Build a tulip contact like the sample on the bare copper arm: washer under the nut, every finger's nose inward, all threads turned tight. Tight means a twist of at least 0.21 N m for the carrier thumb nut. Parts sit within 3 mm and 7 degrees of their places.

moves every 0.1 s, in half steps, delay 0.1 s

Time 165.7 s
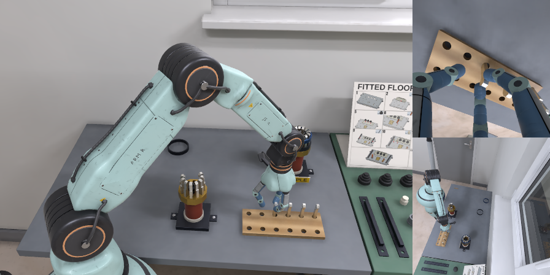C538 R552707432500600500600500493025t500466647i513505649m487505649e495585405

R497464500
R486444502500502500500
R472432504500506500500
R450432508500514500500
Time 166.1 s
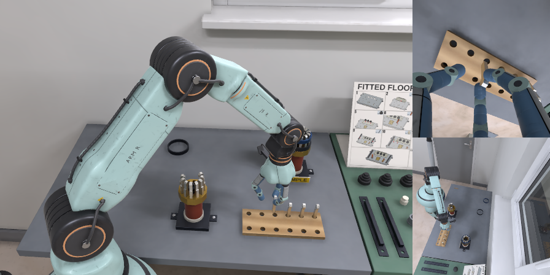C538 R549697432500600500600500491025t500466647i513505649m487505649e488579403

R429434511501520501500
R412438513500526503500
R403440516500530503500
R399442517501532501500
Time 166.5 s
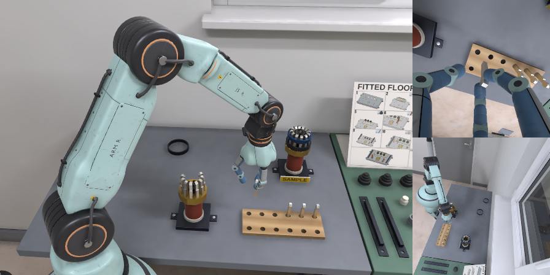C538 R534684434500600500597500476025t500466647i513505649m487505649e477570400

R397442516501532501500
R399442514500530503500
R402444514501528504500
R413458515501524504500
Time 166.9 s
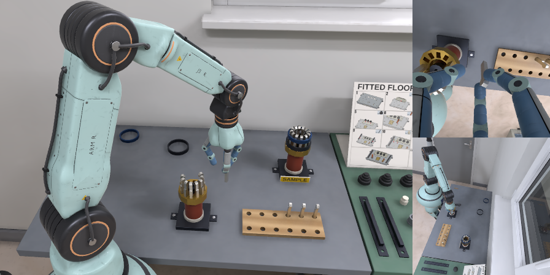C538 R513672438500600501589500455025t500466647i513505649m487505649e458561393

R424476512500518503500
R443502506500512503500
R460524501501508501500
R480532499
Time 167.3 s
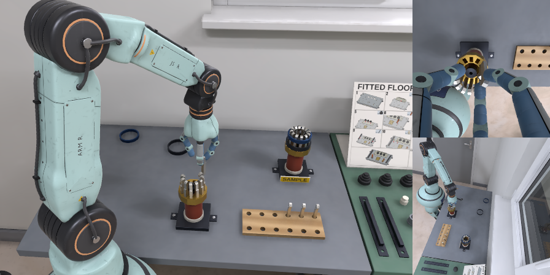C538 R497670440500600502583501444025t500466647i513505649m487505649e448558387

R492528497
R496518498
hold
R500500500
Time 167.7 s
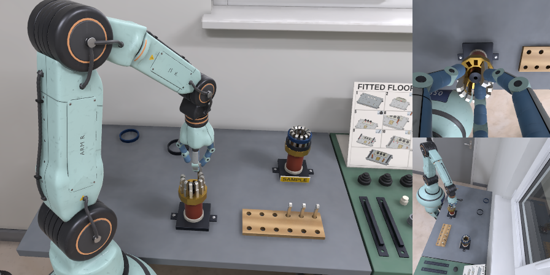C538 R496674440499600502582502443025t500466647i513505649m487505649e448558389

hold
hold
R499500499
R497502494503500497500
R495504491506500497500
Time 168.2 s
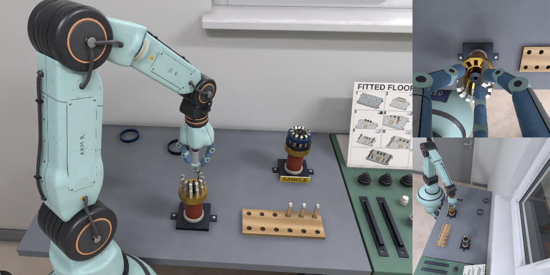C538 R496674439500600503582502443025t500466647i513505649m487505649e448558388

R495504491504500499500
R497504497501500499500
R500506500
R501506501
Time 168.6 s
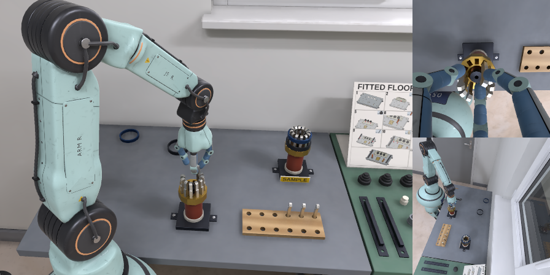C538 R495675438501600505582502443025t500466647i513505649m487505649e447557387

R500508500
R500510500
R500510500
R500510500
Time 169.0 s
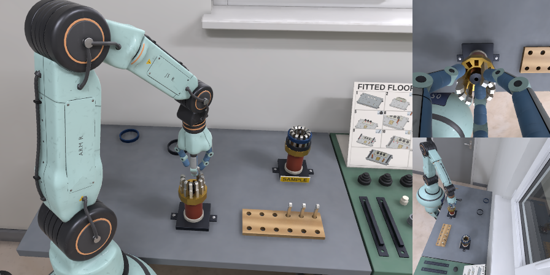C538 R495677438501600505582502443025t500466647i513505649m487505649e448558388

R500510500
R500510500
R500508500
hold
